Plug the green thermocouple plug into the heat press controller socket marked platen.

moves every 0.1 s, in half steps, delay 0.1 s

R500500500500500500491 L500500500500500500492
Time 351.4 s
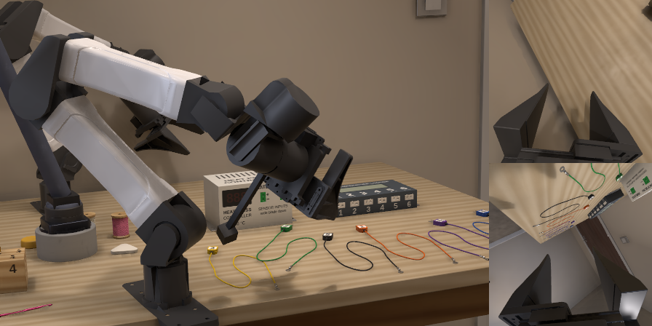C512 R525574539564541565443467576075 L473577690556581514462540417075

R500502513497496499500 L502502495503504501500
R500504534493492499481 L505504488506512503492
R496510558489486501500 L508504480512522505500
R492514581486480503472 L510502472517530507492
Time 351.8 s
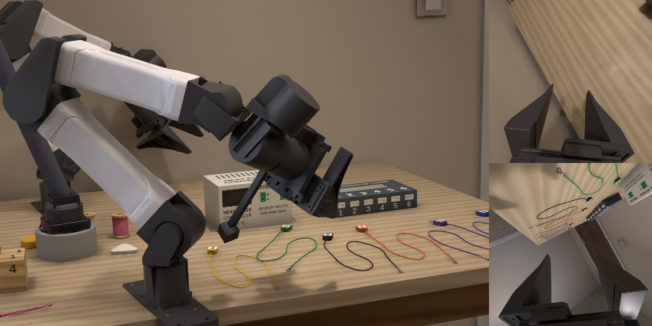C512 R525575546560544567439470573057 L474578688556582513455543422059

R491520595484476504500 L511500469522534507500
R492522601481474503490 L513498468522536507492
R490522602481476503500 L513498468521538505500
R487522601481476503491 L512496467521538505492
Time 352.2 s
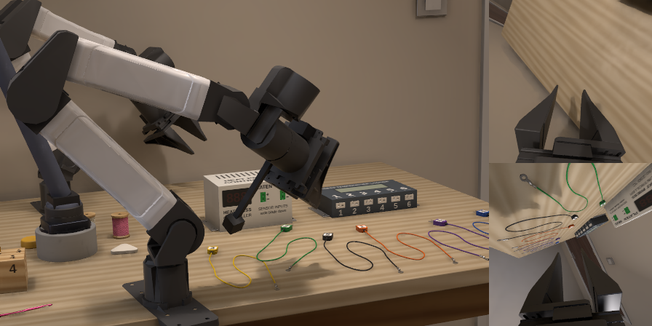C512 R523579565547553571428477565037 L476578682555583511436550441043

R487526601481474503500 L511496465522536504500
R489530600483476502500 L513496464522536504492
R489534600483476502500 L511498465522536504500
R488536599483476502500 L510496468522536504492
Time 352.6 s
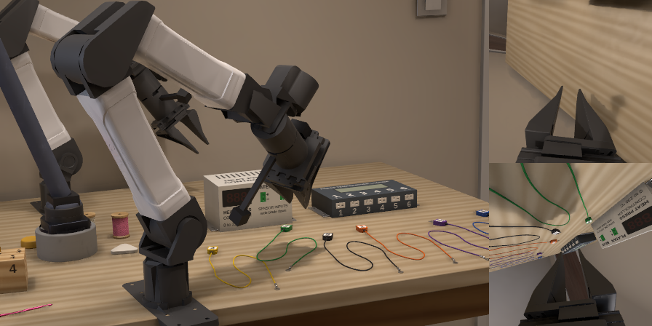C512 R521585585534563570418483555028 L478577674556583509423555467027

R488532590486480503500 L509496470522536504500
R491530579488484502500 L511496469522538504500
R494526562491486500500 L511496469522538504500
R494522546493490499500 L513494468522536504500
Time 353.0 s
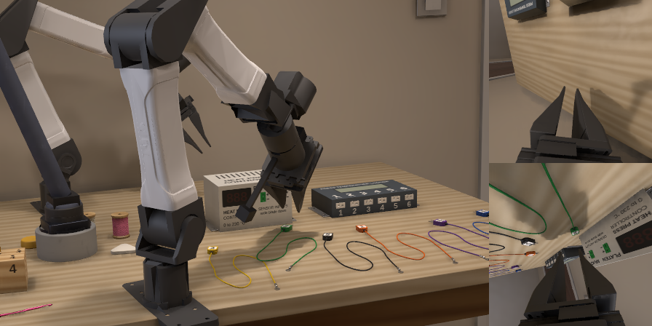C512 R519590599525568568413486546028 L480577669556583507418556493019

R496514527496494500500 L513494468522536502500
L515496468522536502500
L514498466522536502500
L514496466523536501500
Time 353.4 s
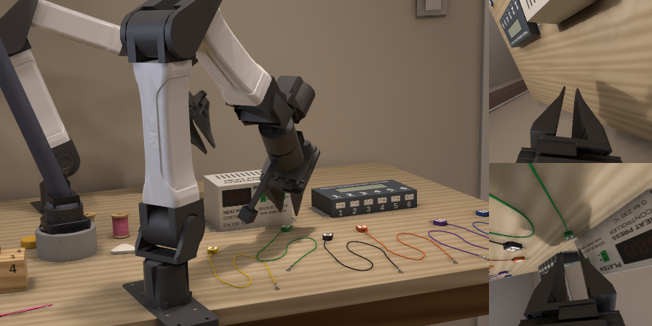C512 R518593603522570568411486543028 L483576661556583505419553525019

L512496467523536501500
L512494467523536501500
L511494469520534503500
L511494474517528502500
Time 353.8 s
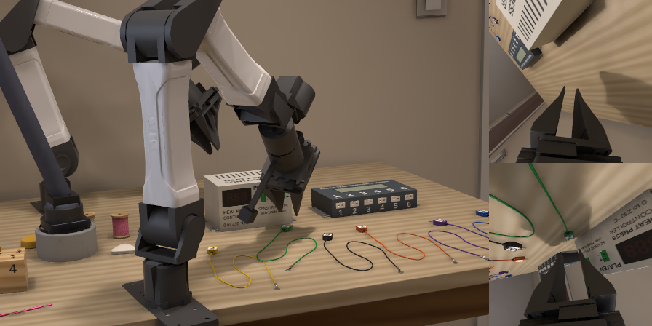C512 R518593603522570568411486544028 L485575655556582504428547551019

L507496483512518501500
hold
hold
hold
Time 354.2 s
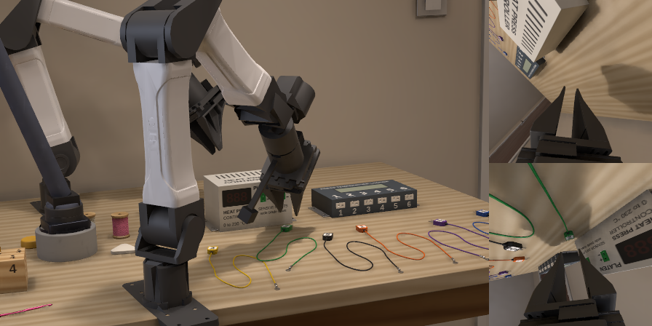C512 R518593603522570568411486544028 L486574653557582503432544559019

R500508504 L503498494507510501500
R499516507500502500500 L508496485512518501500
R498526510 L509496475516528501500
R498532510501502502500 L511496469521532501500
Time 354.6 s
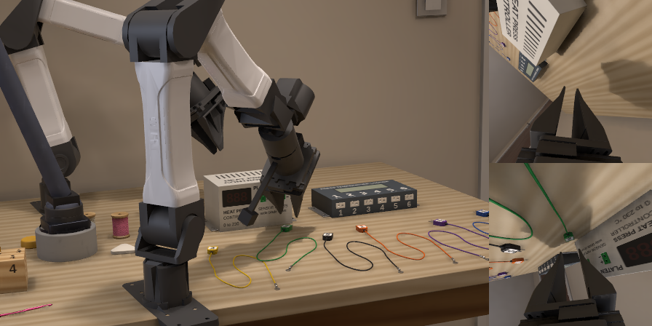C512 R518594604523570568411486544028 L487574651557582502437541566019

R499532507500502500500 L512494467522536500500
R501526506500502500500 L513494468522536500500
R499520507 L513492468522536500500
R498516505 L512492467524536499500
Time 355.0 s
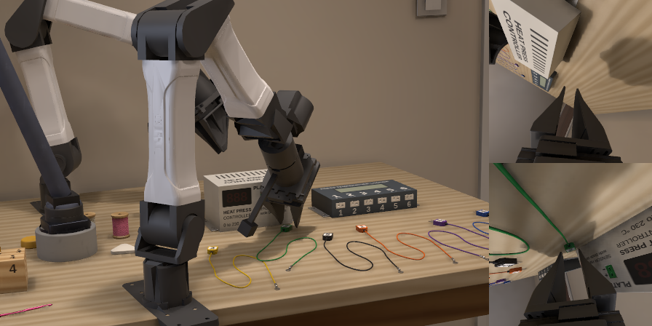C512 R518599606523569568412486545028 L490573643557582500459529586019

L512492467524536499500
L512496467522536500500
L512498471518530500500
L510498477515524499500
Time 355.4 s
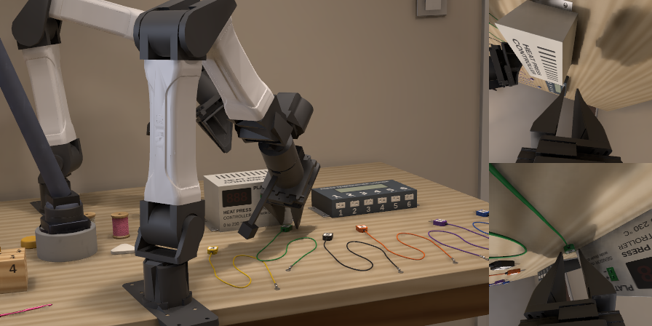C512 R518600607524569569412486545028 L492571637558581498481516597019

L506498486511516499500
hold
L502500499
hold
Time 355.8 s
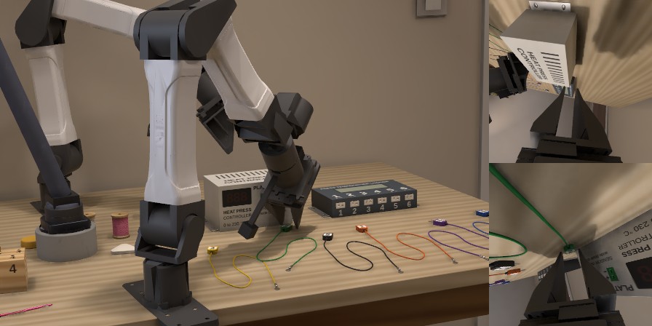C512 R518599607524569569412486545028 L493571635558581498487512598019

hold
R495512496 L505498493506508499500
R495514496 L508496485511518499500
R494514497 L509496475517526498500
R493514495496500502472 L511496469521532498500
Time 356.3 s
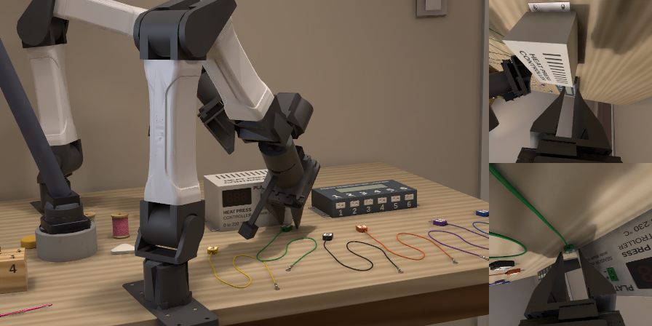C512 R518600607524569569412486545028 L494571633559581497498506600019

L513496464523536497500
L514496466523536497500
L511498469519530497500
R495514494 L508498476514524497500
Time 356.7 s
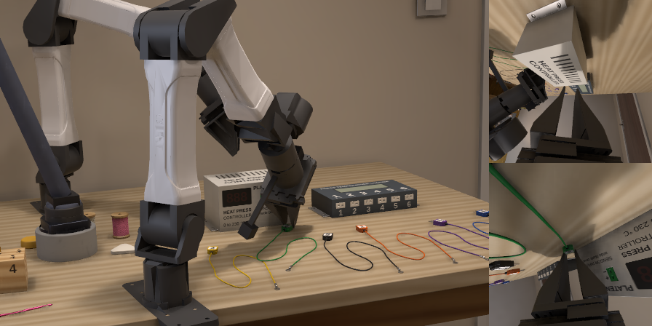C512 R518600607524569569412486545015 L496570626559580494521492597019

L506498486510514497500
L505498493
hold
hold
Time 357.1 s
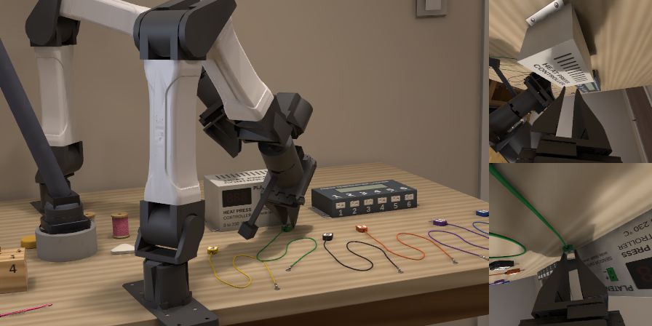C512 R518600607524569569412486545015 L496570624560580494526487596019

R495494491499498507500 L506498490505508497500
R496474488503494514500 L510496481511516494500
R496458488507488521500 L513496473516524492500
R499450494510486524500 L516498469520528490500
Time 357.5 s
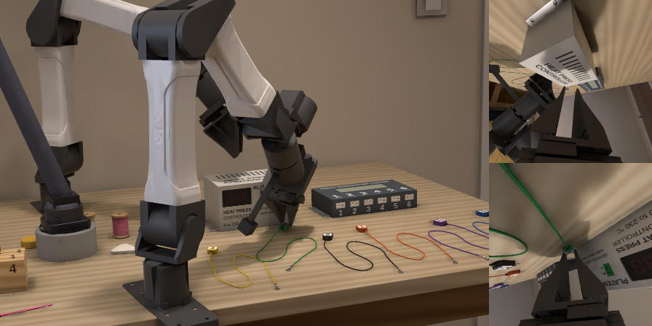C512 R517597605517570569412480542015 L497570622561579493532483593019

R497452495509484527500 L515498468522530491500
R495460494510484528500 L515500468522532491500
R495468494509484529500 L516500465522532491500
R493478495507484530500 L516502465520532490500
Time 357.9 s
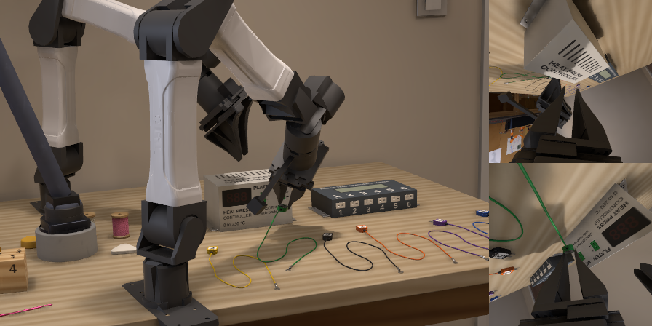C512 R516589604494566575414459530015 L500570615564576491551466579019

R493482495507484530500 L516502467520530492500
R493484495508484532500 L516502469522532491500
R493484495508484532500 L515506468522532491500
R495486494507484530500 L512508467522532491500
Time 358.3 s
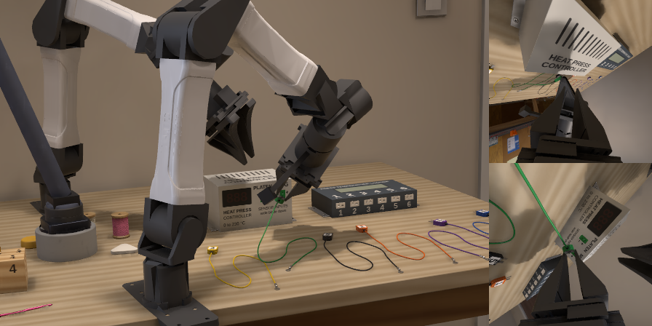C512 R515585603472559576422440518015 L502570609566574488564452560019

R495486494507486530500 L512512467523530492500
R495488496509486529500 L508514469523530492500
R496490497508488528500 L508516469523532492500
R497492499506490524500 L510514468523532492500
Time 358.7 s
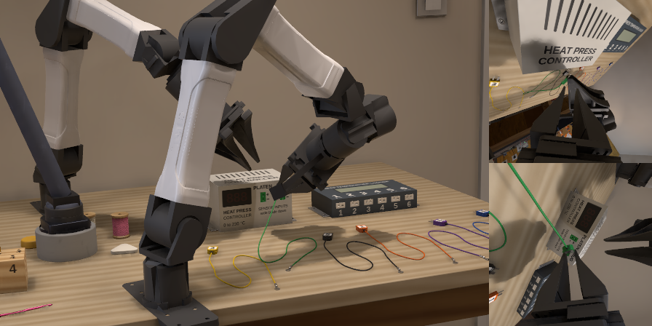C512 R514583602456549575433427509015 L504572604567573485571443541019

R497494499505492518500 L510514468523532492500
R497496499504494512500 L508516469523532492500
R500498500 L509514473521530493500
R503498501502498504500 L506514477518526495500
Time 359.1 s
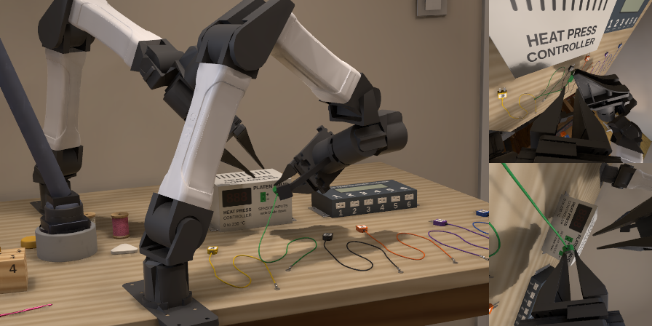C512 R513582601447542574441420504015 L506574597567571481574434513019

L505512479513520495500
L501512481510516497500
L500510487
L499510494503506501500
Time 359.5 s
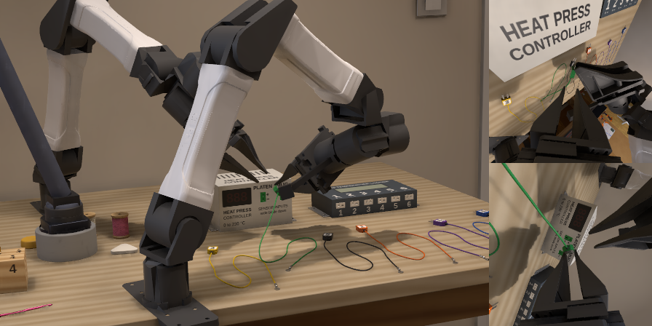C512 R513582601447542574441419503015 L507575594567571479573431501019

hold
hold
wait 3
L508510503502502504500
L517516507501502506500
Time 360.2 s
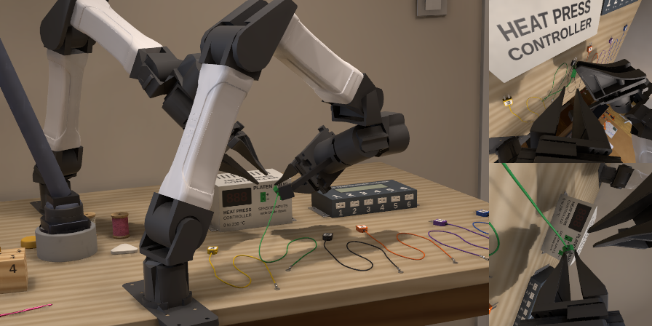C512 R513582601447542574441419503015 L507576594567571479573432500019

L526522502502504508500
L531524499501506506500
L530524498
L524522499499502503496
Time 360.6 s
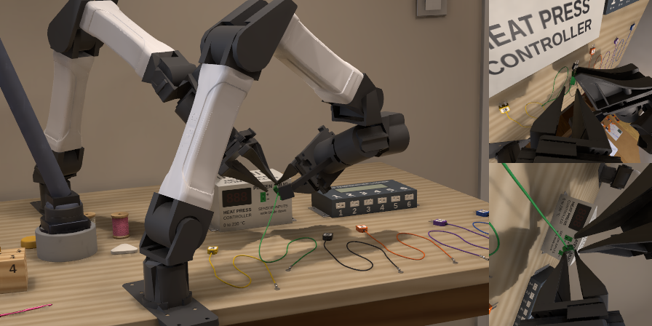C512 R513582601447542574441419503015 L512580594563574477576435497019

L519516497
L514510497
hold
L505504497
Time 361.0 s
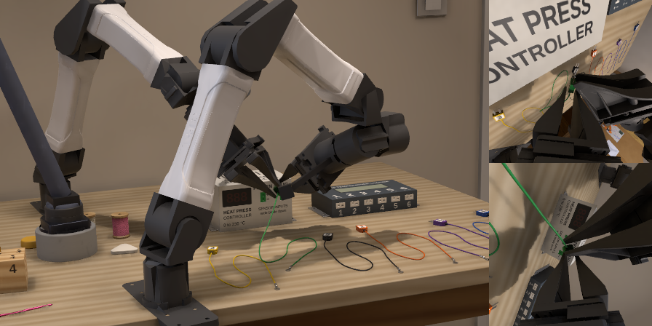C512 R513582601447542574441419503015 L514582594562575477576435497015

hold
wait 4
L503494501497500499497
L500490504496500497500
L500488504496498497500
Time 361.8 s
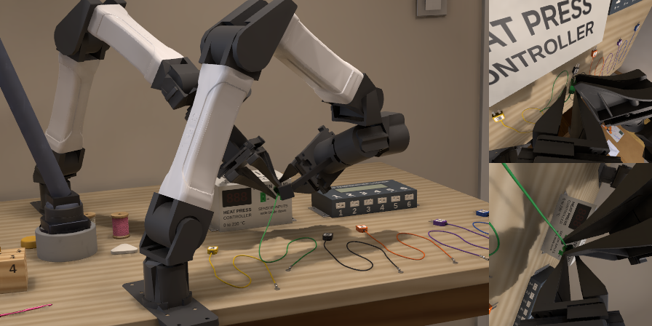C512 R513582601447542574441419503015 L515582594562575477576435497012

hold
L501492502
hold
L501492502497500499488
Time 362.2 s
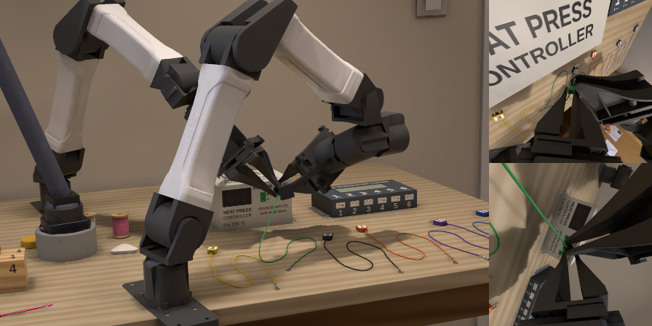C512 R513582601447542574441419503015 L514582595563574477576435498012

hold
hold
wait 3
R500500500501502502513
hold
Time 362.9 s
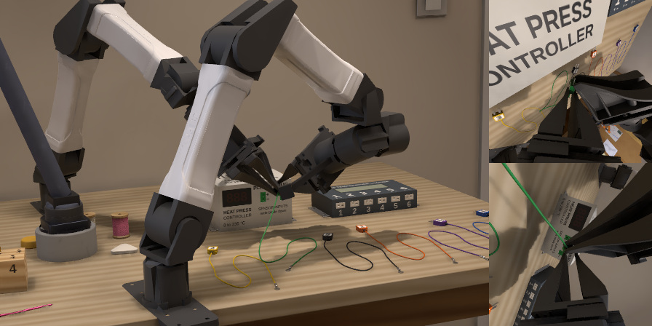C512 R513582602447542574441419503026 L514582595563574477576435498007

hold
R502498499500500500500
R512492498501496497500 L501496502498498501500
R538480498503492489500 L498504505499496507500
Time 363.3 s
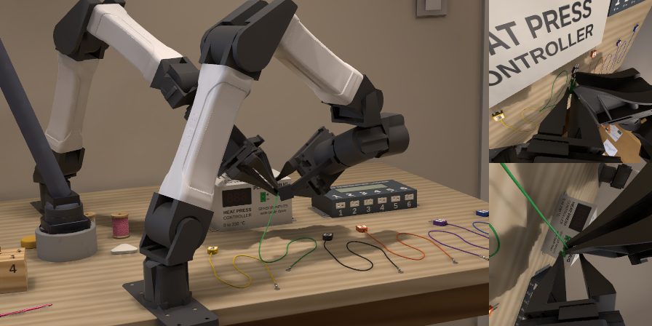C512 R514582601446542573441419503028 L514582595563575477576435498007

R552478505508486480500 L499508507498494514500
R552484513509482473500 L500510504499492519500
R544494520508478469500 L498512505499488523500
R542500521509476466500 L496514509497484529500
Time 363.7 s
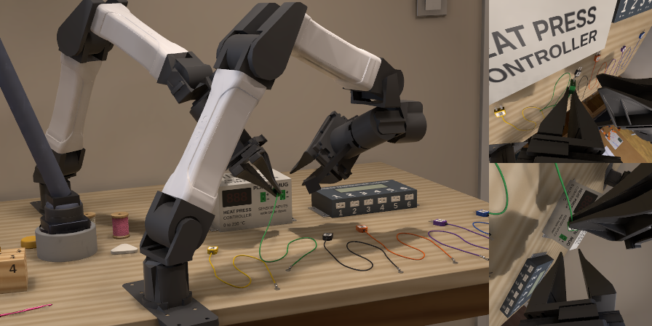C512 R522578603446546570430429492028 L514583596556580479582443502007

R536504522510474468500 L497514511497482533500
R534506525508474469500 L495514512496482536500
R532506526508476469500 L494512510496482536500
R527508526510476468500 L492512511496480536500
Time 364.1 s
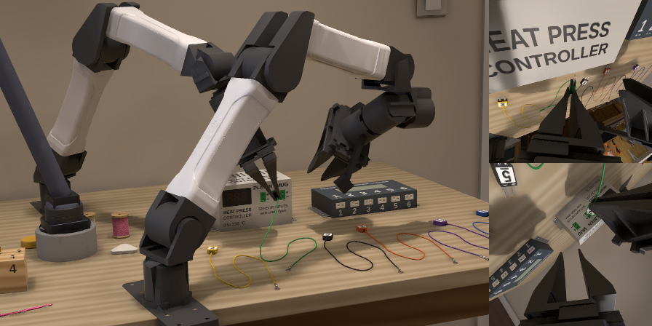C512 R530579608446553565419448475028 L513586598540590482592462513007

R525508527509474466500 L492512511497480538500
R526510529509474466500 L492512511495480539500
R525510530508476469500 L491512509496482536500
R521512527508478471500 L493510508497484529500
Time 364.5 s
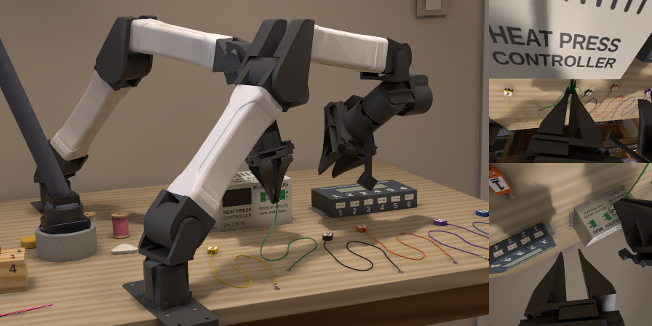C512 R535580614448561560415470457028 L512587599518597484596486526007

R516510523508480476500 L494508505499488523500
R514508518507482478500 L497506504499490519500
R511506512504488487500 L499506503499494512500
R505504504501494493500
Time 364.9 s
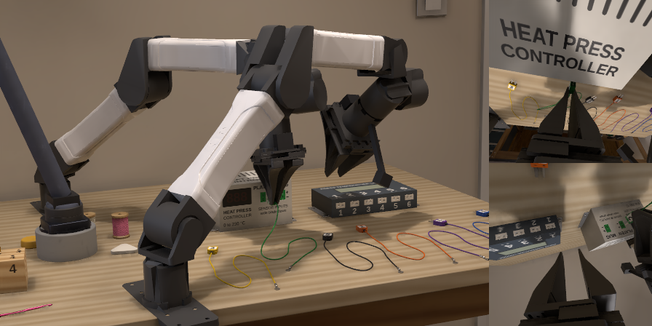C512 R538581618452566557417487445028 L511588600506598483594500533007

R501504502 L496504502499498503500
hold
hold
hold
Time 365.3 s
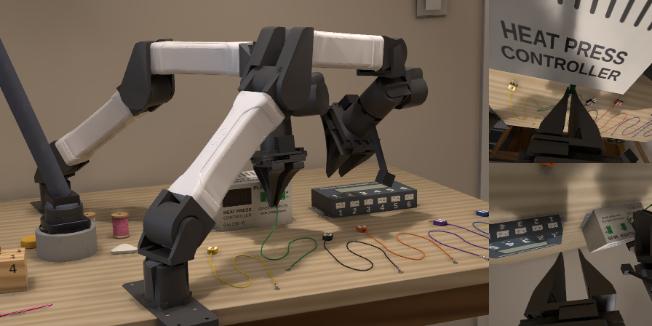C512 R539581618452567557418488444028 L510589600504599483594502534007

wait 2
L503490501496500497500
L503484501493502495500
L500484504492502493500
L497486506492502493500
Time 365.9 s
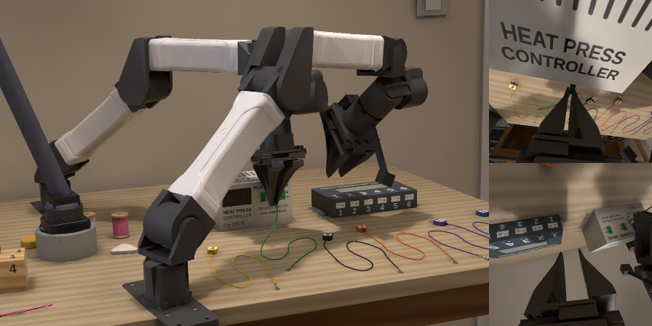C512 R539581618452567557418488444028 L510588601506598481594501533007

L495488507493502495500
L495492507
L497494508
hold
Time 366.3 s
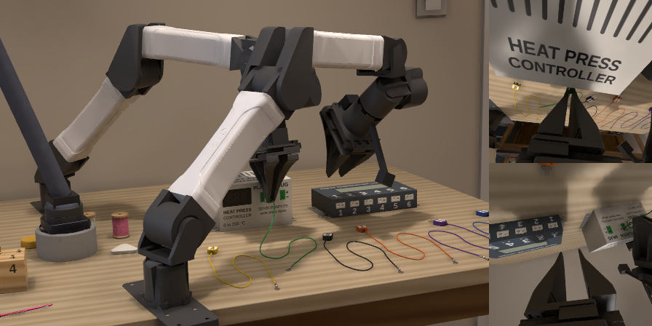C512 R539581618452567557418488444028 L509587602508597478595500532007

hold
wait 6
L499496503
L497498504
L497500506498500501500
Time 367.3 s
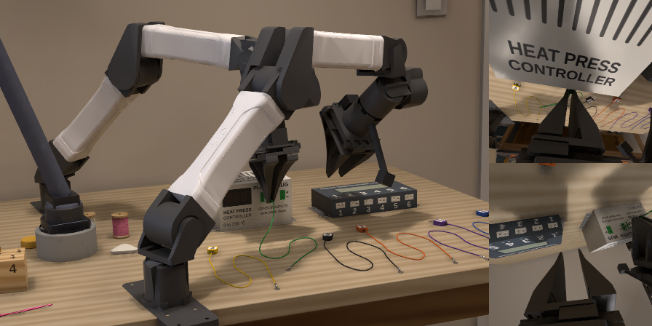C512 R539581618452567557418488444028 L509587602508597478595499532007

L497500506499500503500
L497498506501500502500
hold
hold
L498498505
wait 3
L490502528513498507500
L478504552523496515500
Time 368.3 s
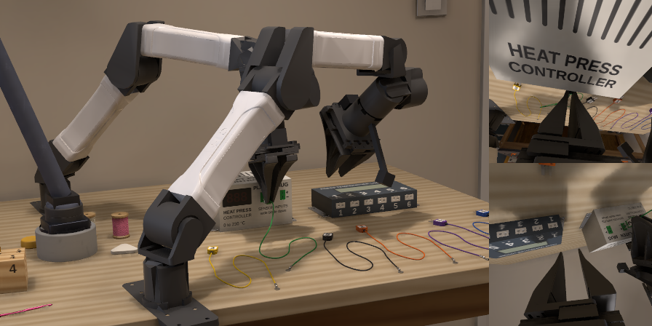C512 R539581618452567557418488444028 L509588602507597477595500532007

L463502580533494521500
L451500609542492523500
L442496632548490527500
L434494651554486530500
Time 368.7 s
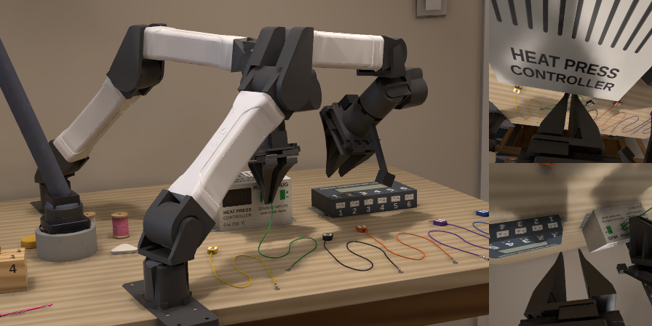C512 R539581618452567557418488444028 L508588605505598482595501531007

L435494665560484532500
L437492670562484533500
L436490671562484533500
L434490667560484534500
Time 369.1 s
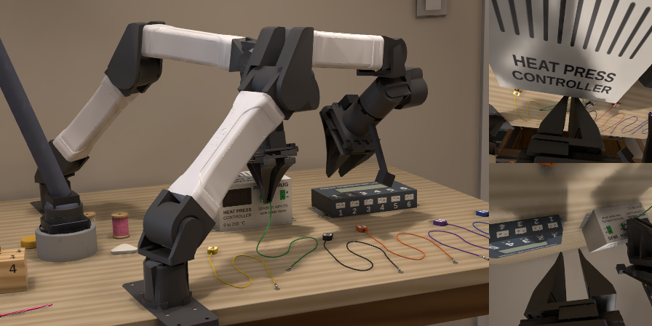C512 R539581618452567557418488444028 L508588607505598484595500532007

L438492641551486532500
L445494607540488529500
L460496575526492520500
L477496539514496510500
L493496504501498502500
L507492474488502495500
L509492470488504495500
L512494476
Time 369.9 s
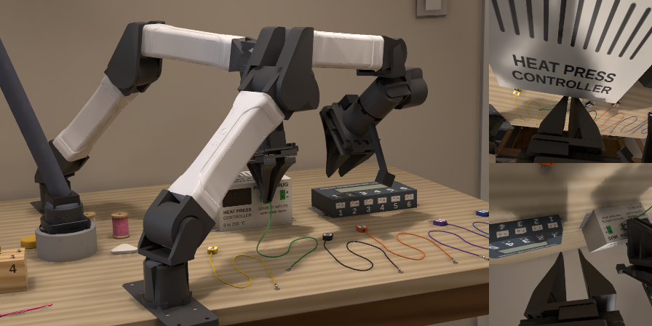C512 R539581618452567557418488444028 L508588604506598480595501531007

L504502495496500500500
L497510511503498505500
L494510510
L493510508503498505500
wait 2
L494510510503498505523
hold
L493512508
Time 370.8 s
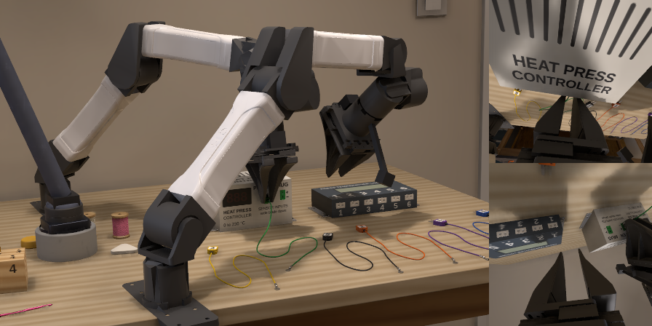C512 R539581618452567557418488444028 L508588605506598481595501532030

hold
L493506508503498505515
L494488501501500502500
L497464495498500496500
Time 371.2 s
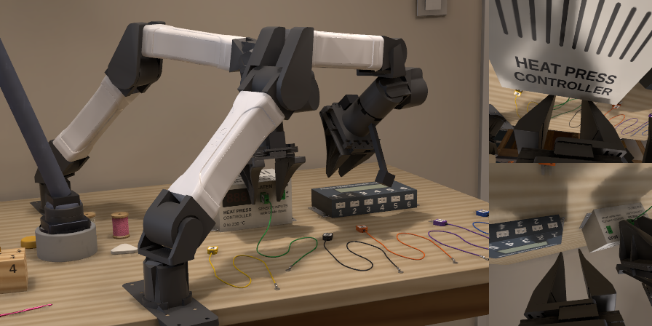C512 R539581618452567557418488444028 L507588605504598481595502531045

L495448491494498489500
L489436488492500484500
L482428487489500474500
L476428488485500467500
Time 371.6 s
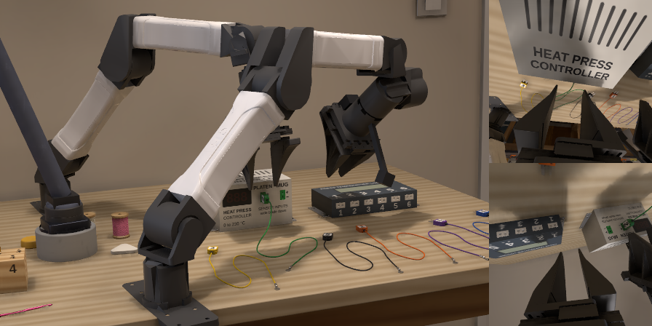C512 R539581618452567557418488444028 L506577603514596477595494532045

L469442492483500468500
L466458495484500470500
L470474500490500476500
L476482501493500481500
